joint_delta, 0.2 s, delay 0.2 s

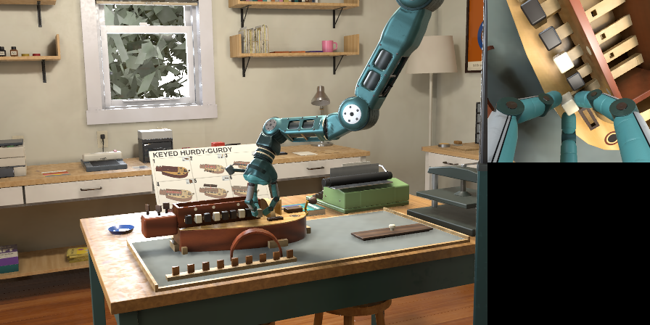R joints 10 22 64 33 -78 87, 539 -60 119, 12 -12 -99, -25 -96 9, 19, tips 0 -18 152, 15 8 152, -16 9 152. Torso joints 833. Base. Camera -112 1447 503, 42 -90 -14, -91 -42 -3

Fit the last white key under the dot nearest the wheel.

R431384683407567540501t500500500i501501499m500499499 B500500500
